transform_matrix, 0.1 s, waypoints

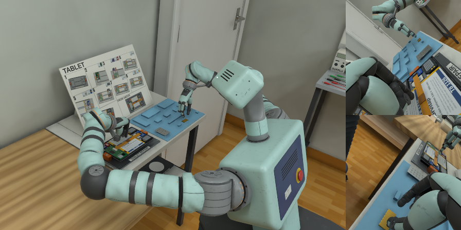R 553 -286 29, -18 1 -98, 6 100 0, 11, tips 13 22 104, 13 56 105, 5 37 63. L 619 43 49, 3 -32 -95, -8 94 -32, 0, tips 18 -37 67, 15 -39 104, 5 -37 62. Base. Camera -104 866 814, 46 -73 -52, -81 -58 10
right matrix: -0.982 0.057 -0.181 0.553 0.056 0.998 0.009 -0.286 0.182 -0.002 -0.983 0.029; gripper: 0.011; thumb: 0.013 0.022 0.104; index: 0.013 0.056 0.105; middle: 0.005 0.037 0.063
left matrix: -0.996 -0.081 0.026 0.619 -0.085 0.943 -0.322 0.043 0.002 -0.323 -0.947 0.049; gripper: 0.000; thumb: 0.018 -0.037 0.067; index: 0.015 -0.039 0.104; middle: 0.005 -0.037 0.062
base: 0.000 0.000 0.000

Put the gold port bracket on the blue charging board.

right matrix: -0.982 0.057 -0.181 0.554 0.056 0.998 0.008 -0.286 0.181 -0.002 -0.983 0.029; gripper: 0.013; thumb: 0.013 0.021 0.104; middle: 0.004 0.037 0.062
left matrix: -0.996 -0.086 0.034 0.619 -0.092 0.941 -0.325 0.042 -0.004 -0.327 -0.945 0.049; index: 0.015 -0.040 0.105; middle: 0.005 -0.036 0.062
